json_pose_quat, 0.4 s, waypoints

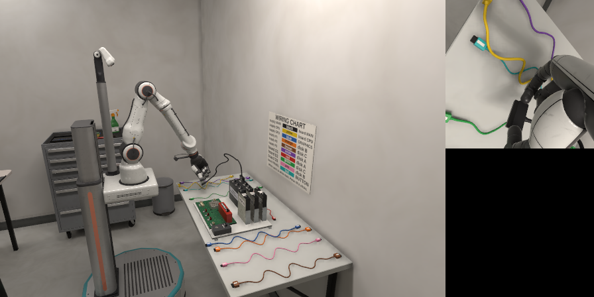R 487 -1 67, 23 -60 -77, 31 79 -53, 28, tips 24 32 156, 24 99 156, 9 64 90, -14 61 80, -31 60 73. Base. Camera 38 -1599 814, 33 90 -29, 94 -34 -1
{"arm": {"position": [0.487, -0.001, 0.067], "rotation": [0.161, 0.114, 0.933, -0.302], "gripper": 0.028, "thumb": [0.024, 0.032, 0.156], "index": [0.024, 0.099, 0.156], "middle": [0.009, 0.064, 0.090], "ring": [-0.014, 0.061, 0.080], "little": [-0.031, 0.060, 0.073]}, "base": [0.000, 0.000, 0.000]}

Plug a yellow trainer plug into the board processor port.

{"arm": {"position": [0.476, -0.014, 0.063], "rotation": [0.170, -0.061, 0.910, -0.375], "gripper": 0.012, "thumb": [0.024, 0.054, 0.147], "index": [0.028, 0.077, 0.146], "middle": [0.009, 0.064, 0.089], "little": [-0.030, 0.060, 0.072]}}
